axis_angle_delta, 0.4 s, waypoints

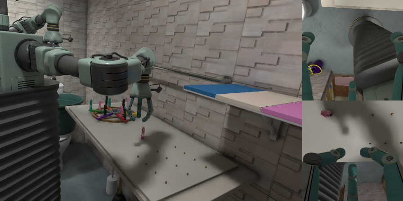R 202 -540 997, 1 0 -100, -90 -43 -1, 33, tips 0 -24 146, 21 12 147, -21 12 147. L 319 53 1168, 1 0 -100, 0 -100 0, 142, tips 0 82 147, 71 -41 147, -71 -41 147. Base. Camera -532 -867 1279, 91 35 -25, 38 -92 10

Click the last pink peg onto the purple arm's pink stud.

right position: 0.6 0.0 -0.1; rotation: -0.11 0.99 0.02 0.5; gripper: 3.3; thumb: 0.0 0.0 0.1; index: 0.0 0.0 0.0; middle: -0.1 0.1 0.0
left position: 0.7 0.1 -0.2; rotation: -0.07 0.98 0.20 0.5
base: 0.4 0.1 0.0
